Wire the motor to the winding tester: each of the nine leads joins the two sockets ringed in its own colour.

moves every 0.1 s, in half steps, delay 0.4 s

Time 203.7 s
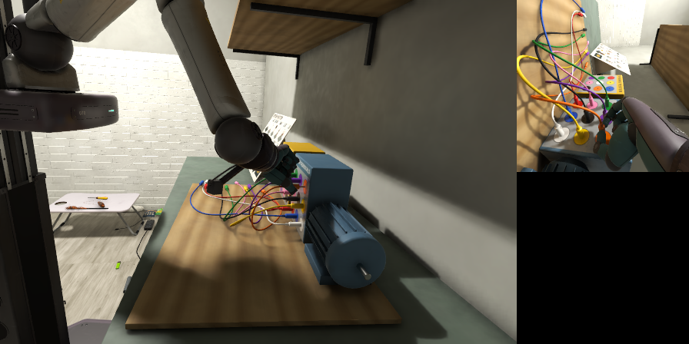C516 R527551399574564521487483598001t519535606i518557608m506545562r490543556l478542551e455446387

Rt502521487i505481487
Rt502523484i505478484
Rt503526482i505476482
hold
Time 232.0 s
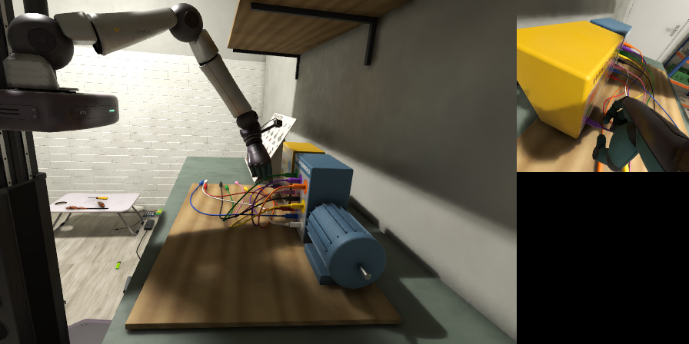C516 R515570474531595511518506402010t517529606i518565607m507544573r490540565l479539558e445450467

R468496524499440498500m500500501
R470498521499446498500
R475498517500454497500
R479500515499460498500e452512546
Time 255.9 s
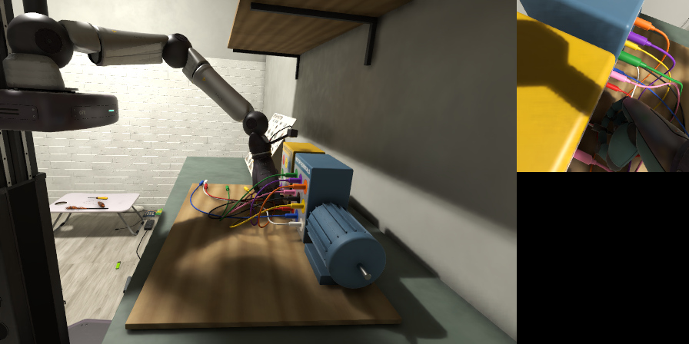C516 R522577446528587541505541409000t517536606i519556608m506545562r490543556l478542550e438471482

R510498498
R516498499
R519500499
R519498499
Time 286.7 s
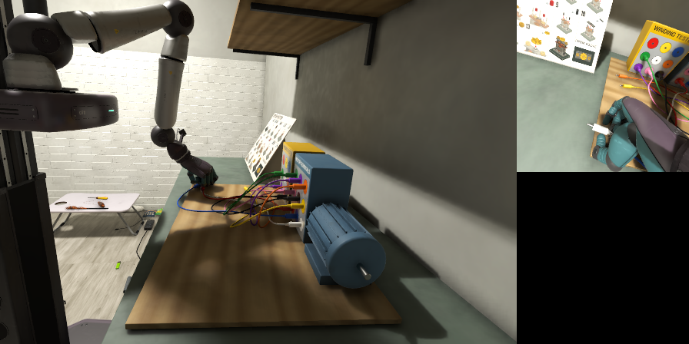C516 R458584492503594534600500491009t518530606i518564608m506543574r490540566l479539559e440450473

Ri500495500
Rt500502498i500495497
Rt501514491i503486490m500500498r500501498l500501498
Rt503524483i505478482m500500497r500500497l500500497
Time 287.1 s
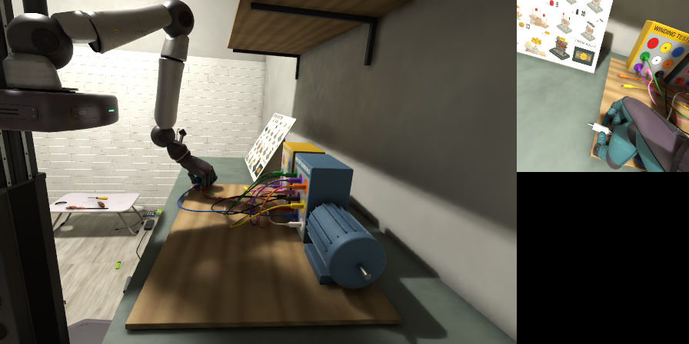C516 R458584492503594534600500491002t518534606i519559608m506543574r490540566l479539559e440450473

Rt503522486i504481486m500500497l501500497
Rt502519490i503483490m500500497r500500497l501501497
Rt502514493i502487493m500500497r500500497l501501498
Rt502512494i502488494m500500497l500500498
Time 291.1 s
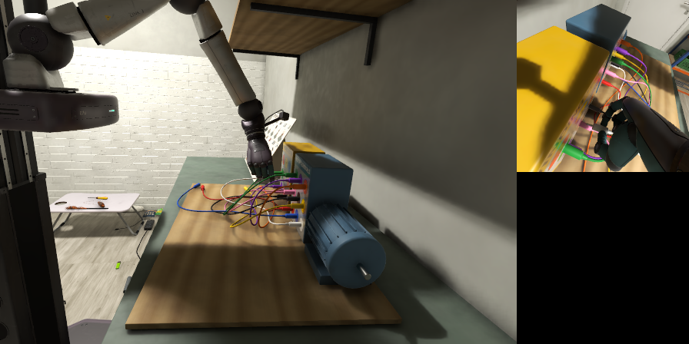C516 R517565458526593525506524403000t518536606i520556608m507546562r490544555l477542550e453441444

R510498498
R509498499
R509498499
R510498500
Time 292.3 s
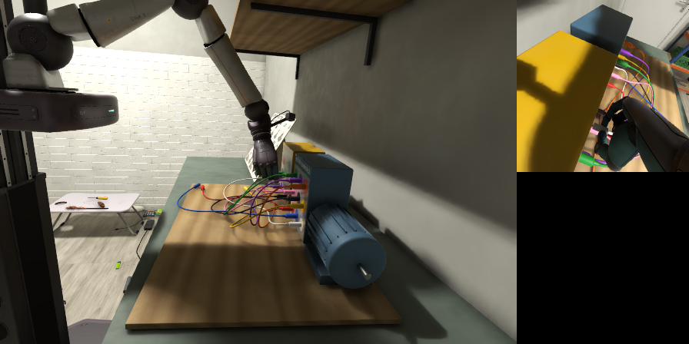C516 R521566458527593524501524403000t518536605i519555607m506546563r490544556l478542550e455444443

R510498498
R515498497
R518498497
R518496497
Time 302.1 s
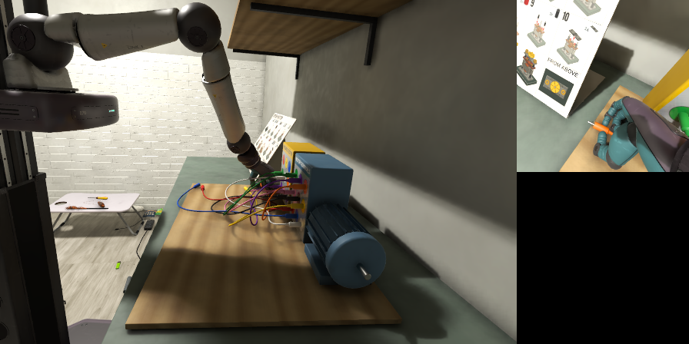C516 R512584493491594533596500527006t517532605i518563607m506544573r490540565l479539559e466467417

Rt499504500i500495500
Rt500504500
Ri501495500
Rt500503500i501495500
Ri501495500
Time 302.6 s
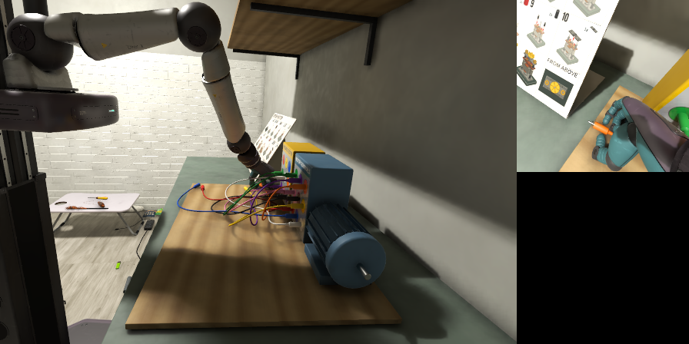C516 R512584493491594533596500527009t518530607i518564608m506544574r490540566l479539559e466467417

Rt499498500i500495500
Rt500504498i501495497
Rt502516491i503485490m500500497r500500498l500500498
Rt504527482i506478481r500500497
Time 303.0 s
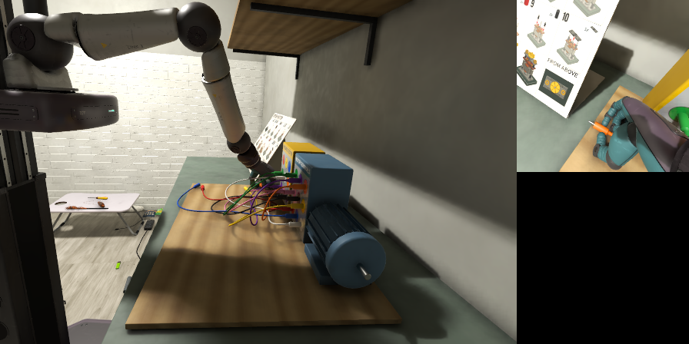C516 R512584493491594533596500527003t518533606i519558608m507544574r490540566l479539559e466467417

Rt504526482i505478481m500500497l501500497
Rt503523486i505479485m500500497r500500497
Rt502519489i504482488m500500497r500500497l501501498
Rt502515492i503485491m500500497l500500498
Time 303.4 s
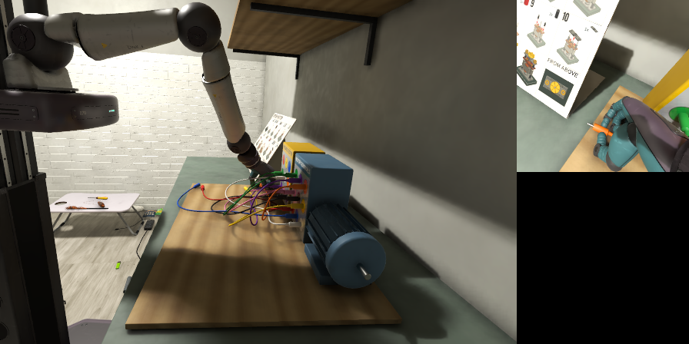C516 R511584493491594533596500527000t518535605i519555607m507544573r490540565l479539558e466467417

R499500498t502516491i503484490m500500497r500500497l500500498
R499498498t503519488i504481487m500500497l500500498
R499492498t503521486i505479484m500500497r500501497l500501498
R496474498t503524484i505477482m500500497l500501498
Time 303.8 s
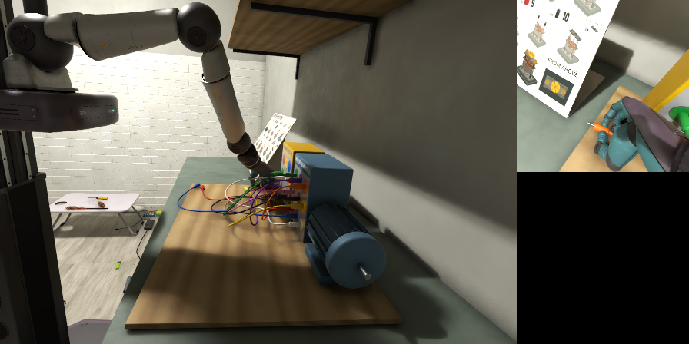C516 R511584493491594533596500527000t518536605i519556607m507544568r490540561l479540555e466467417

R494448495t503520487i504480485m500500497r500501497l500501498
R489424488500512500500t503516491i504483489m500500497l500501498
R486412476498534504500t502512493i503486492m500501498r499501498l500501498
R483414465497552507500
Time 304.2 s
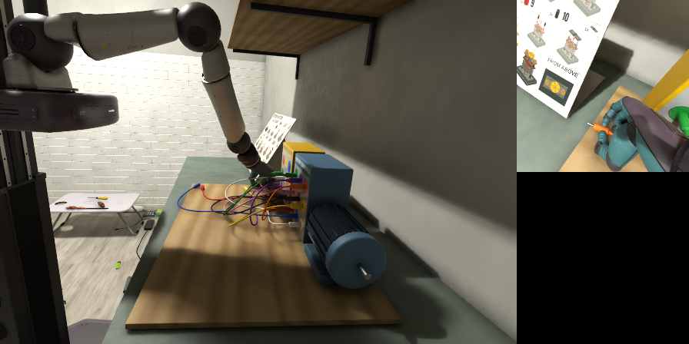C516 R511583493491594533596500527000t518536605i519556608m507544565r490541558l479540553e466466417

R484426455497562509500t502516491i504484489r499502500e456398555
R486444449497564509500t502519488i504482486e458418549
R487456446500566510500t503522486i505479484m500500501
R488466445500566510500t504524483i506477481
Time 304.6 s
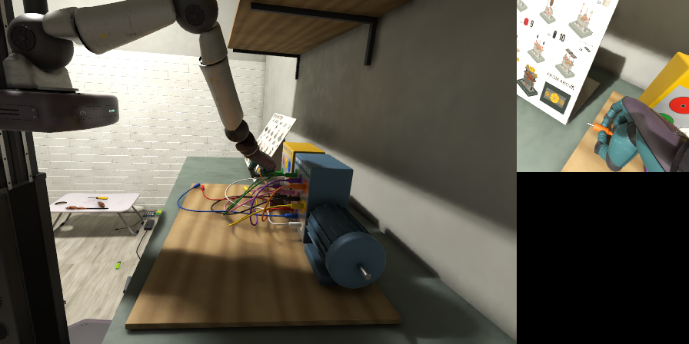C516 R510571490494594533599501515000t518536606i519556608m507544562r490542556l478542551e461449421

R487474443500566510500t504526481i506475479l500500501
R489480442500564510500t504528479i506474477
R489484442501564509500t504527480i507474477
R490490441504564509500
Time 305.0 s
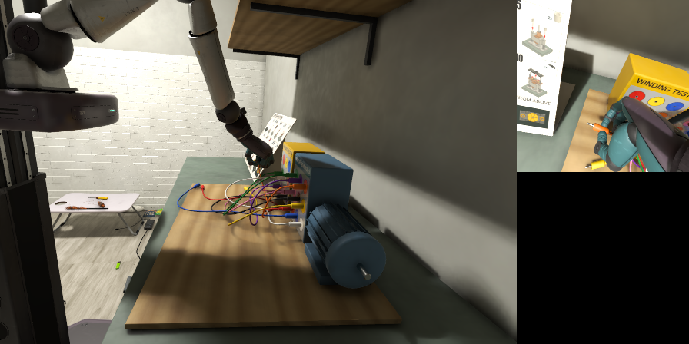C516 R508561481503594534596508471000t518536606i519555608m507545562r490543556l478542550e455436428

R492494442504564509500
R495496440506564508500t504525481i507475478
R497498439505564507500t503522485i505478482m500501499r500501498l500501499
R501504436505564507500t502518489i504481486m500501498l500501498
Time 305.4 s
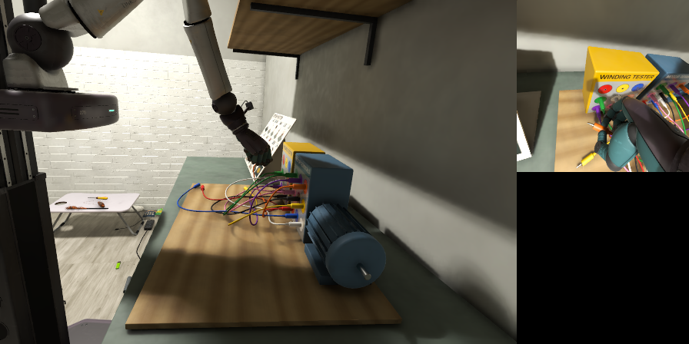C516 R507558471511594533576513437000t518536606i519556608m507545563r489543556l478542551e452432430

R505510433506564505500t502514492i504484490r500501498
R518518431507562507500t502512493i503486491l501500500
R536530429508560504500m500500501r500499500
R548536442507546503500
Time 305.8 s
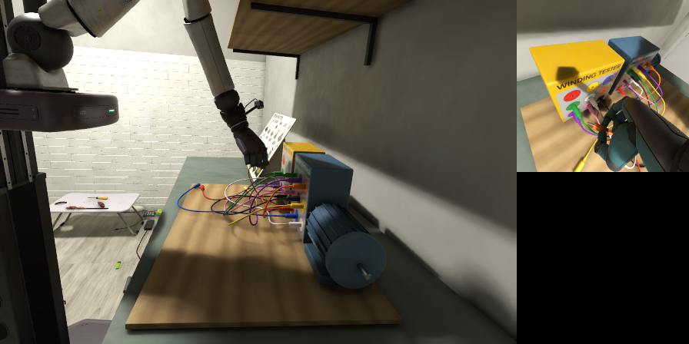C516 R507558460519594530545519413000t518536606i519556608m507546562r490544555l477543550e452432427

R547534462503528500500t501515492i503485490m500499501r500500501
R535524483t501513493i503487491r500500501l500499501
R517512493t501515492i503485490
Rt502513493i503486491
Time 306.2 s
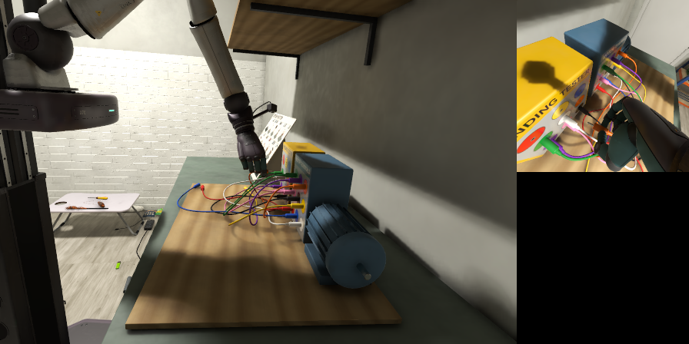C516 R513562448526593526511524403000t518535606i519555608m507546562r490543555l478543550e457439423

hold
Rl501500500
hold
hold
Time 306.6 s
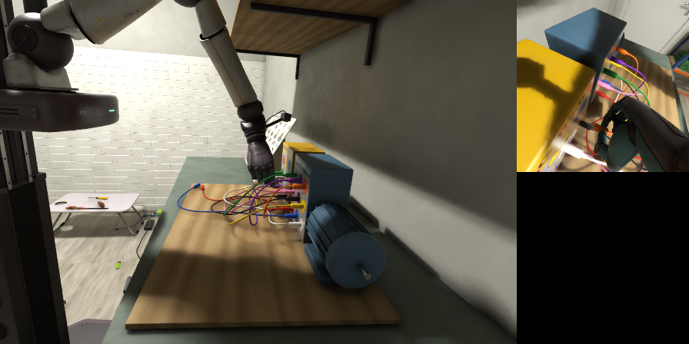C516 R517566446527593525506524403000t518535606i519555608m507545562r490543556l477542551e459443422

hold
R503496498500500497500
R505496497502500496500
R509494496501498494500
R509496496501498494500
R508496497
R509498499500500497500
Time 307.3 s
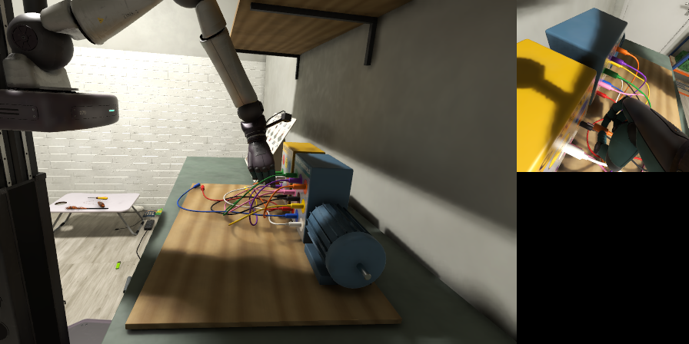C516 R518566446528593525506524403000t518535606i519555608m507545562r490543556l478542550e459443422

R509498499
R509498499
R509498499
R509498499
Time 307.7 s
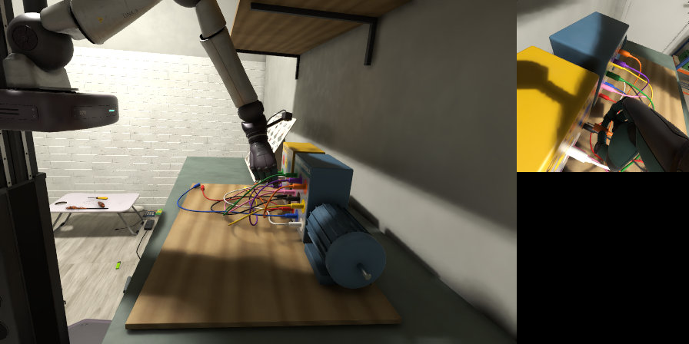C516 R520565446530592526508524403000t518535606i519555608m507545562r490543556l478542550e459443422

hold
R504498499t502514492i504485489m500500501
Rt502517490i504482487
Rt503520488i505480485
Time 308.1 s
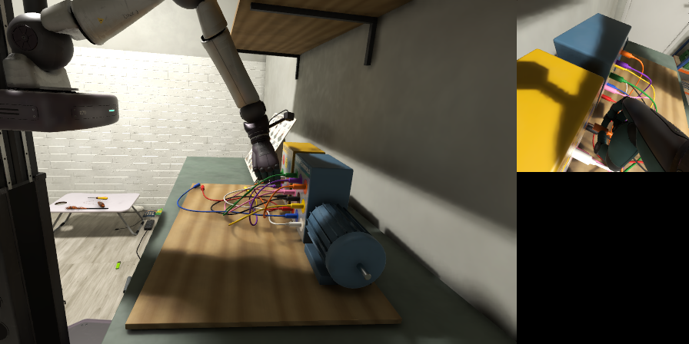C516 R522565446531592525508524403000t518535606i519555608m507545562r490543556l478542550e459444422

Rt503523486i505478482
Rt504526482i506475478
R507496500t505527480i507474476
R512496499
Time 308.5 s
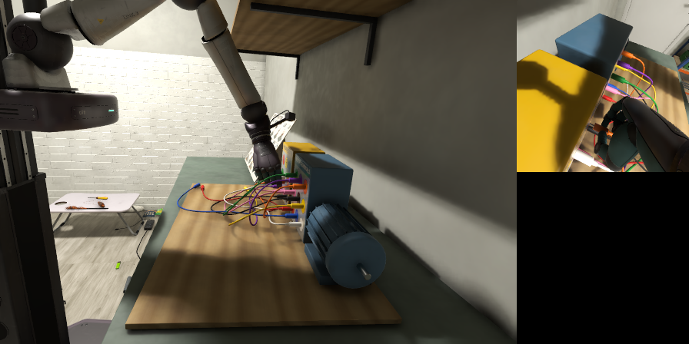C516 R522565446531592525507524403000t518535606i519555608m507545563r490543556l478542550e459444422

R516498499
R516498499
R519496499
R522496500
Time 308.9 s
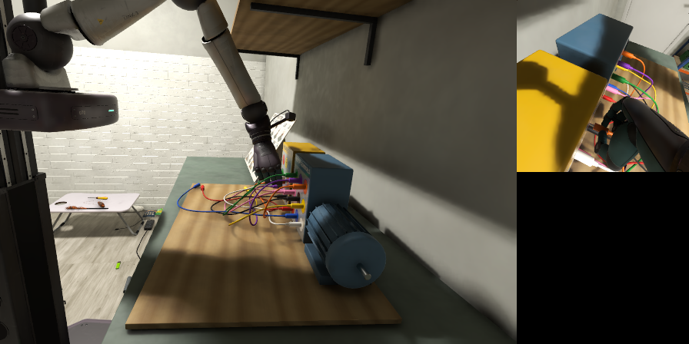C516 R523565446531592525507524403000t518536605i519556608m507545563r490543556l478542550e460445422

R520496498
hold
hold
R506498498t504521486i505478484
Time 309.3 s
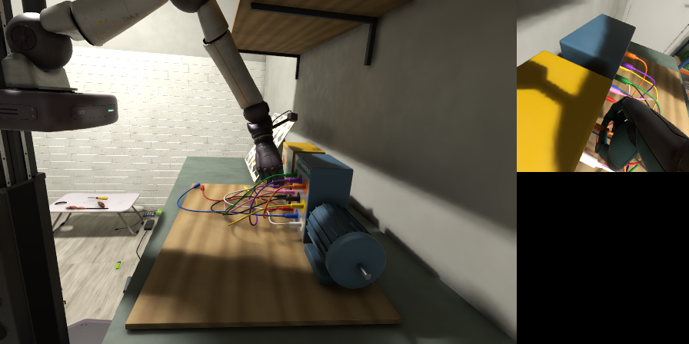C516 R525565446531592525508524403000t517537605i519556608m507545563r490543556l478542550e460446422

R502498499t501508496i502491496
R499496498t500499500i500501500
R497496500t500497500i499503500
R496492498t500495500i499505500
R489488498501500502500t501492502i499508499m500499505r500498504l500499503
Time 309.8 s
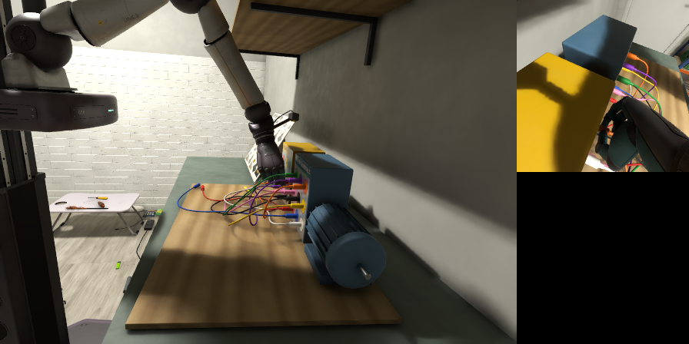C516 R525565446531592525507524403000t517536605i519556608m507545563r490543556l478542550e460446422

R470476502t500495501i499506499m500499506r500499503
R445468509500496500500t501499501i500503500m500500506r500498507l501498506
R420470519497480500500m500500506r500500504l501499503
R405478527494460499500m500500505r500500504l500500502
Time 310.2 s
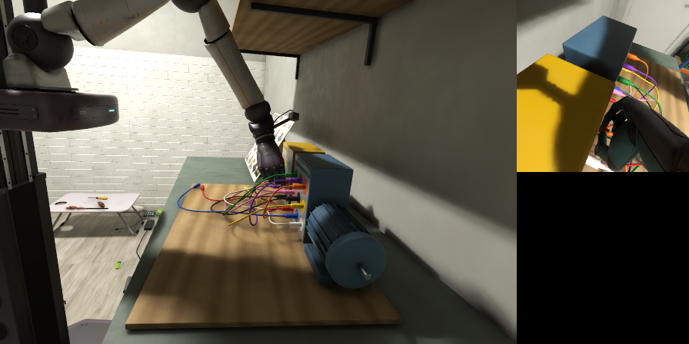C516 R525564446531592526507524403007t517531606i518561608m507545564r490543557l478541551e460445422

R404490530493446497500r500500502l500500502
R414496531492440496500m500500502r500500502
R425502528492438496500
R432506525492438496500r500500502l500500502
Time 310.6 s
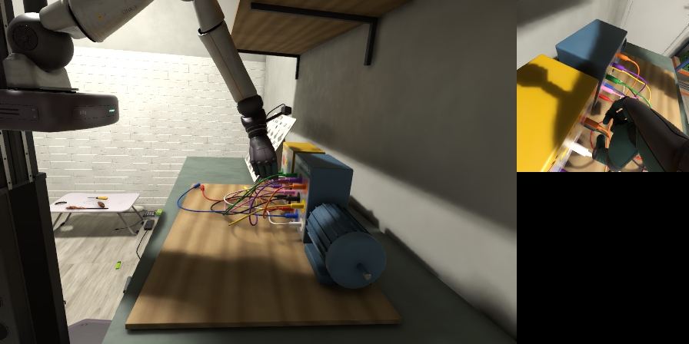C516 R513560450528592527518523404010t518530607i518564608m507544572r490541563l478540556e455436423

R435508526494438495500r500499501
R438508526494438495500r500499501l501500501
R441508527495438493500l501500501
R442510526494438492500
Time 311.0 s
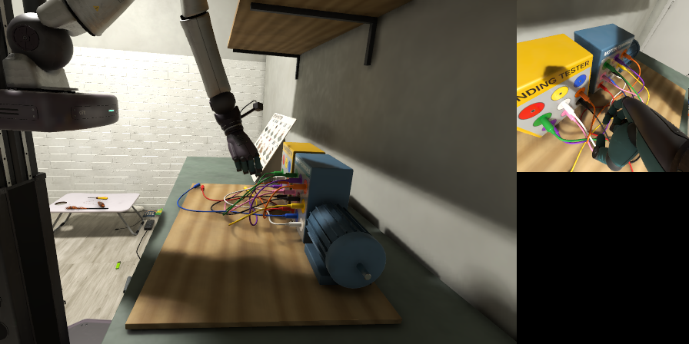C516 R500559455521593531548518414009t518530607i518564608m507544574r490541564l478539558e450429427

R442512526496438491500
R442514528497438492500
R440514530499438491500
R437516529499438491500
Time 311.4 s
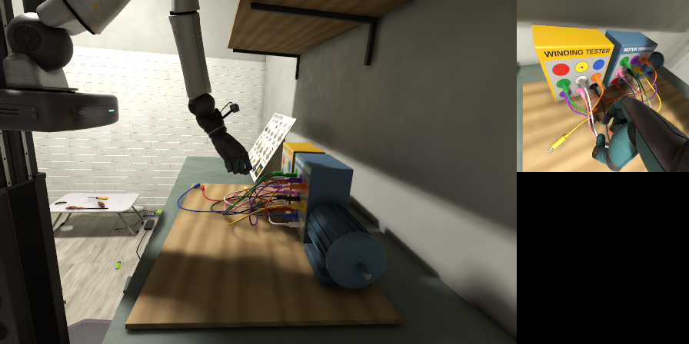C516 R488562460510594534580512442009t518530607i518564608m507544574r490540566l479539559e450428428

R434520531500436490500
R430524536501438492500
R422536542501440492500
R420544543501448492500
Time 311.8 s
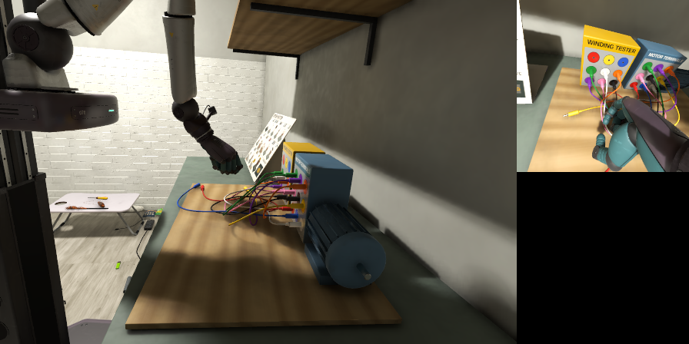C516 R478564465503594534596507471009t518530607i518564608m507544574r490540566l479539560e453432424

R436548535503466493500
R462542522e527562511
R485528510502496499500e517540500
Re508518497
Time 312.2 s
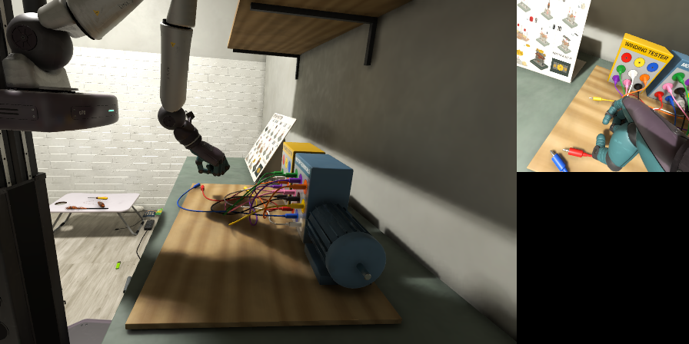C516 R466569471495594533600502509009t518530607i518564608m507544574r490540566l479539560e458441423

hold
hold
hold
hold
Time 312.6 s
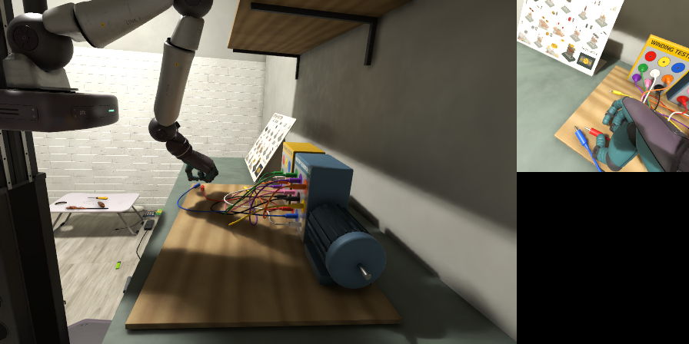C516 R459576476493594534598500520009t518530607i518564608m507544574r490540566l479539560e461449424

hold
R499520498500502500500
R502538499500506500500
R500544500
R500532500
R499520498
R499510498500500500500
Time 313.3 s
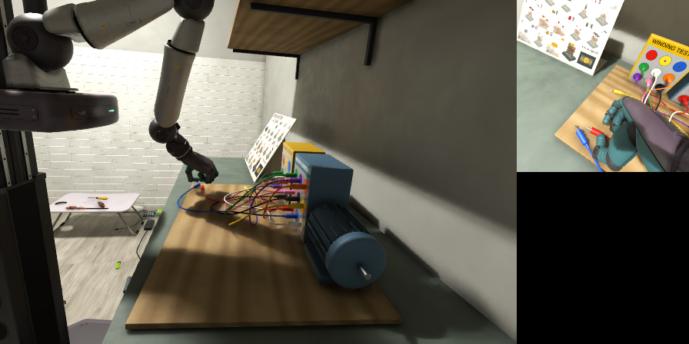C516 R459578476494594534598500519009t518530607i518564608m507544574r490540566l479539560e463453425

hold
R499502498
hold
Rt499500500
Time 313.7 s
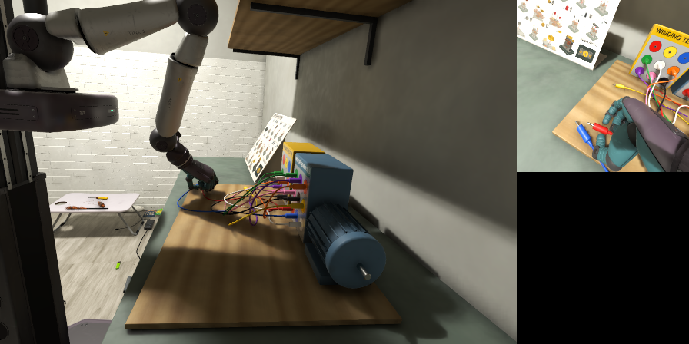C516 R460584476494594534599500517009t518530607i518564608m507544574r490540566l479539560e464458426

Ri499499500
hold
Rt499500500
hold
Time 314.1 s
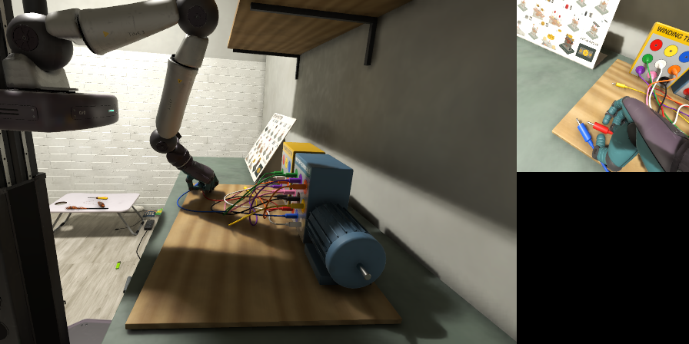C516 R460584476494594534599500517009t518530606i518564608m507544574r490540566l479539560e464458426

hold
Rt500505500i501495500
hold
Ri501495500
Ri501495500
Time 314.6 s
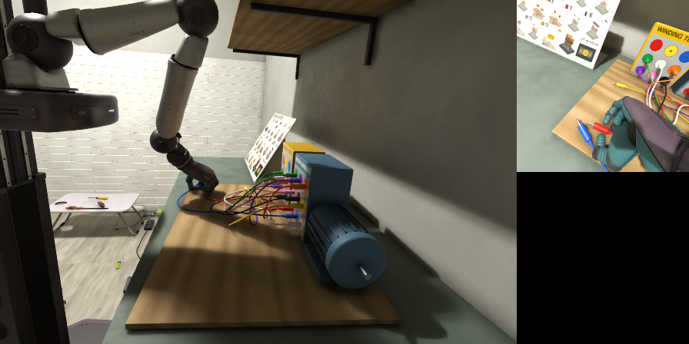C516 R460584476494594534599500517009t518530606i518564608m507544574r490540566l479539560e464458426

Ri500495500
Rt499499500i500495500
Rt501510495i502489494m500500499r500500499l500500499
Rt503523486i505480485m500500497r500500497l500500497
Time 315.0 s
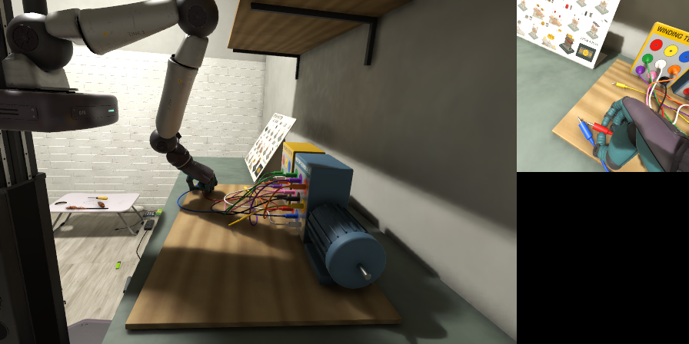C516 R459584476494594534599500517003t518533606i519558608m507544574r490540566l479539560e464458426

Rt504531478i506474477
Rm500500497r500500497
Rm500500497r500500497l501501498
Rm500500497l501501498
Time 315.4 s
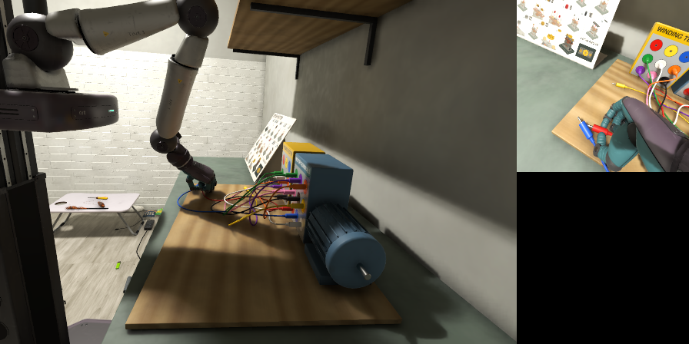C516 R460584476494594534599500517000t518534606i520555607m507544573r490540565l479539559e464458426

Rm500500497r500500497l501501498
Rt505529478i507473477m500500497r500500497l500500498
R500496497
R500492497m500500497r500501497l500500498
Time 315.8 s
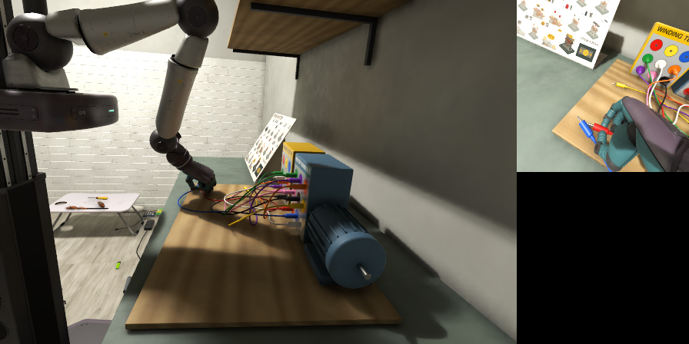C516 R459584476494594534599500517000t518536606i519555608m507544569r490540561l479540555e464458426

R498474497
R498450497t503526481i506474480m500500497l500501498
R505426497500512503500t503523485i505477484m500500497r500501498l500501498
R517410493499530506500t502519488i504481487r500501498
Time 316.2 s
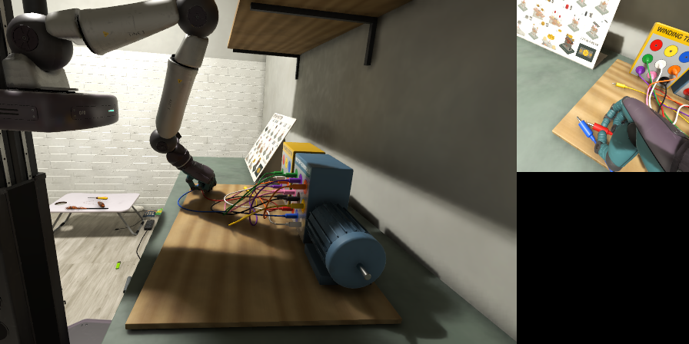C516 R460584476494594534599500517000t518536606i519555608m507544566r490540558l479540553e464457426

R529410492497548507500t502515491i503484490m500501498l500501498
R539422490499558508500t502517490i503483489r499501499l500501499
R546438492499560508500t503520487i504481486m500501500r499502500
R550452492499560508500
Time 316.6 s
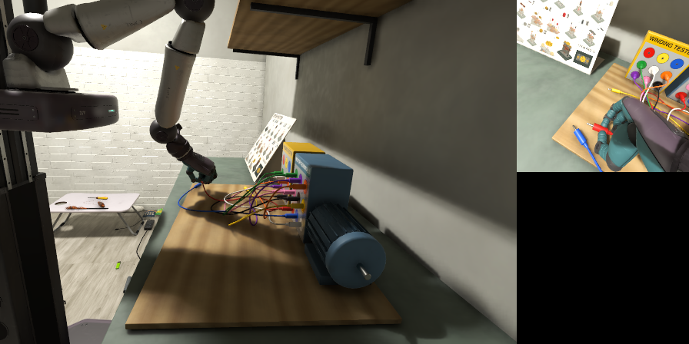C516 R462571475496594534600502506000t517536606i519555609m507544562r490542555l478542551e460445425

R552460491501560509500t502517490i503483489
R554468489501562509500t502516491i503485490
R554472489501562509500m500500501l500500501e481480515
R552478491503562508500
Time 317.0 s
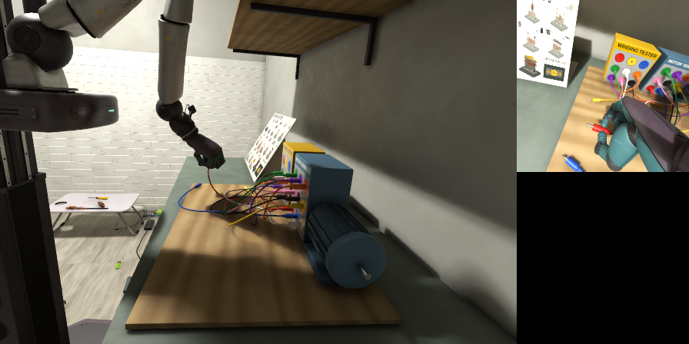C516 R469561474502594533596507474000t517535606i519555608m507545561r490543555l478542550e450430430

R554480489503562508500
R555484491506562508500
R558484492506562508500
R559488493506562508500
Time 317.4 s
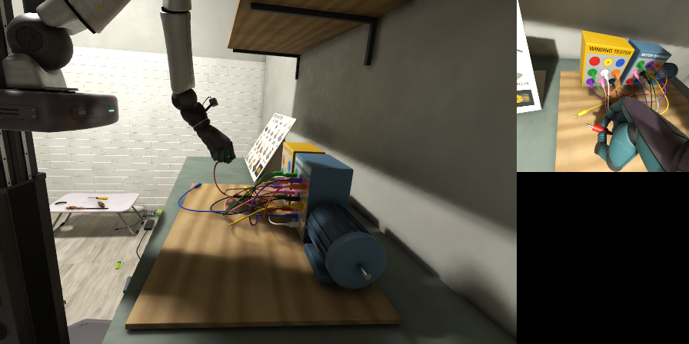C516 R480556473510594532580512441000t517535606i519555609m507545562r490544555l478542550e446426433

R565488491505562507500
R569492491506560505500t503519489i504482488r500499500
R579494491508558504500t504522486i505480485
R591498495508556504500t504525483i505477482
